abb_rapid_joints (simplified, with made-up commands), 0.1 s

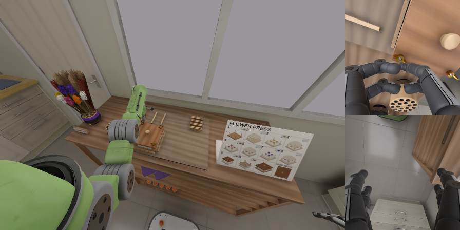R joints 67 -26 95 47 115 154 36, 237 -552 153, 0 0 -100, 98 22 0, 126, tips 18 -74 147, 18 74 147, -18 74 147, -18 -74 147. L joints 17 35 55 3 32 -116 41, 618 389 122, -5 11 -99, -95 -32 1, 0, tips 0 0 147, 18 -11 108, -18 -11 108, -18 11 109. Torso joints 761. Base. Camera 113 20 752, 69 18 -70, 25 -97 0
T_ROB_R: MoveAbsJ [66.5,-26.4,94.7,46.8,114.9,154.0,35.6], v10, fine, tool0;
T_ROB_R: g_MoveTo 126.1;
T_ROB_R: Set_thumb [18.4,-73.9,146.7];
T_ROB_R: Set_index [18.4,73.7,146.7];
T_ROB_R: Set_middle [-18.4,73.7,146.7];
T_ROB_R: Set_ring [-18.4,-73.7,146.7];
T_ROB_L: MoveAbsJ [16.6,35.4,55.0,3.4,31.8,-116.3,40.6], v10, fine, tool0;
T_ROB_L: g_MoveTo 0.0;
T_ROB_L: Set_thumb [0.3,-0.4,146.6];
T_ROB_L: Set_index [18.4,-11.3,108.4];
T_ROB_L: Set_middle [-18.4,-11.1,108.2];
T_ROB_L: Set_ring [-18.4,11.1,108.8];
Set_torso [761.3];
Set_base [0.0,0.0,0.0];

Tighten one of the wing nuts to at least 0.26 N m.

T_ROB_R: Set_index [18.4,73.6,146.7];
T_ROB_R: Set_middle [-18.4,73.6,146.7];
T_ROB_R: Set_ring [-18.4,-73.6,146.7];
T_ROB_L: MoveAbsJ [18.0,37.0,55.5,0.6,34.4,-115.3,58.2], v150, fine, tool0;
T_ROB_L: Set_thumb [0.2,-0.6,146.5];
T_ROB_L: Set_index [18.4,-11.1,108.2];
T_ROB_L: Set_middle [-18.4,-11.4,108.8];
T_ROB_L: Set_ring [-18.4,11.2,108.7];
Set_base [0.1,0.0,0.0];
